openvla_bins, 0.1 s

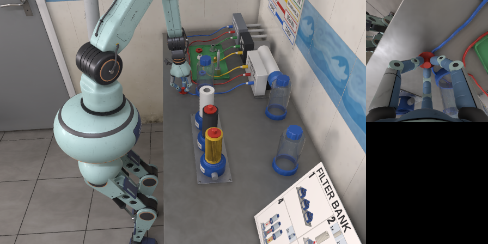R 0 -162 1504, 11 72 69, 95 -28 15, 18, tips 0 -16 146, 14 9 147, -15 9 146. Base. Camera 931, -3 -73 -68

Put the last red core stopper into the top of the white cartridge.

128 128 128 128 128 128 19 128 127 128 129 128 128 129 127 128 128 128 128
